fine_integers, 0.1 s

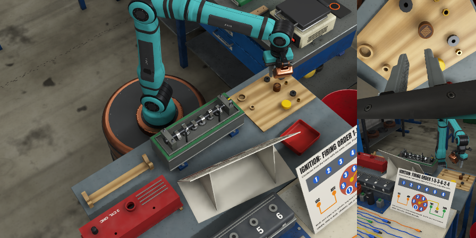R 536 318 132, 0 -1 -100, 50 86 -1, 25. Camera 1324 -681 1553, -49 31 -81, 61 79 -7
53625,31839,13232,8182,30281,-102,2526

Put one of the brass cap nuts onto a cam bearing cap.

53986,36502,9977,5257,30955,19,2526
